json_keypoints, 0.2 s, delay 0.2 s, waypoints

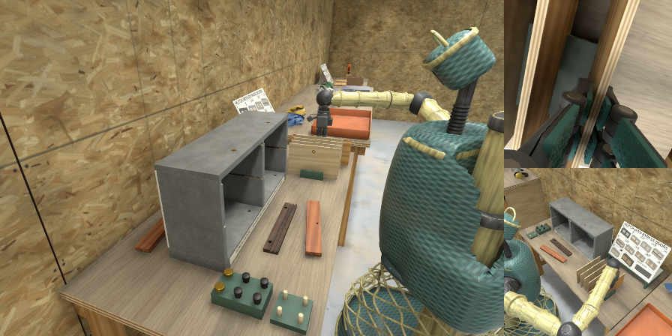R 733 -32 112, -1 0 -100, 71 -70 0, 6. Base. Camera -471 892 632, 84 -36 -42, -40 -92 -1
{"arm": {"points": [733.7, -31.8, 232.4, 723.8, -23.2, 112.4, 741.9, -41.2, 112.3]}, "base": [0.0, 0.0, 0.000]}

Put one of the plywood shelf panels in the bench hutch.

{"arm": {"points": [733.0, -32.4, 248.9, 725.4, -24.8, 129.0, 739.6, -39.2, 128.9]}}
